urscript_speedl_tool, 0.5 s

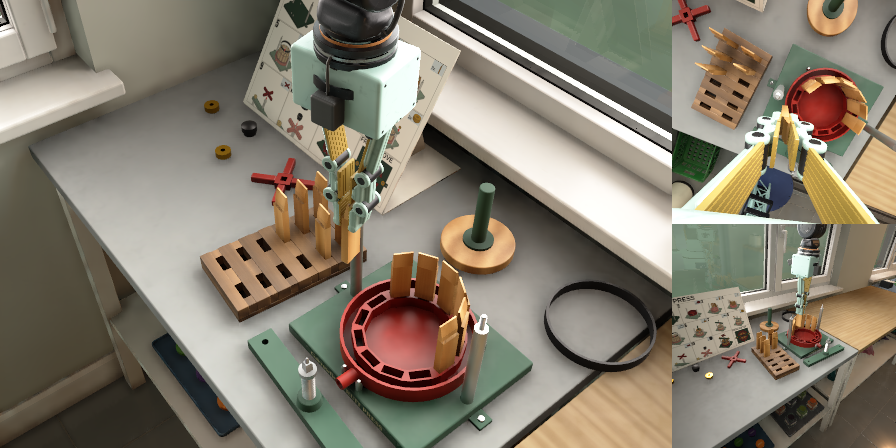R 14 674 702, -1 100 0, 81 1 -59, 10. Base. Camera 906, -1 71 71, 100 1 0

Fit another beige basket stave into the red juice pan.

speedl(in_tool([0.042, 0.050, 0.140, -0.01, -0.01, 0.49]), a=5)
rq_move(255)
set_base([0.000, 0.000, 0.000])
